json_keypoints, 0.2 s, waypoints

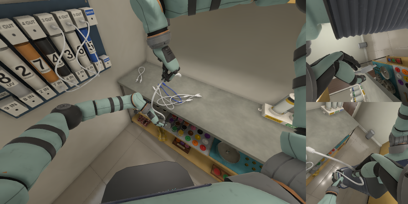R 379 -95 1266, 25 14 -96, -75 -60 -28, 0, tips 11 38 105, 14 44 106, 5 38 53. L 376 -114 962, 11 -76 -64, 98 19 -6, 25, tips 13 -20 105, 17 -58 106, 3 -58 105. Base. Head -8 48. Camera 85 -12 1491, 64 -9 -76, -14 -99 0
{"right": {"points": [348.4, -111.7, 1380.8, 386.4, -89.2, 1268.7, 371.5, -101.3, 1263.0], "thumb": [11.5, 37.8, 105.0], "index": [13.8, 43.9, 105.7], "middle": [5.4, 38.4, 52.8]}, "left": {"points": [363.4, -23.2, 1039.6, 398.6, -109.8, 961.1, 354.3, -118.5, 963.8], "thumb": [12.6, -20.3, 104.6], "index": [17.5, -58.1, 105.6], "middle": [3.2, -58.2, 105.3]}, "base": [0.0, 0.0, 0.000], "head": [-0.140, 0.838]}

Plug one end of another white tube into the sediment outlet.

{"right": {"points": [348.3, -111.3, 1381.0, 386.3, -89.1, 1268.9, 371.4, -101.1, 1263.2], "thumb": [16.7, 68.2, 89.6], "index": [19.9, 15.2, 89.8], "middle": [5.4, 37.8, 52.7]}, "left": {"points": [363.4, -23.4, 1040.1, 396.5, -110.4, 961.8, 356.9, -118.3, 964.2], "thumb": [12.6, -24.3, 104.6], "index": [17.5, -54.1, 105.6], "middle": [3.2, -55.2, 105.3]}, "base": [0.0, 0.1, 0.000], "head": [-0.139, 0.837]}
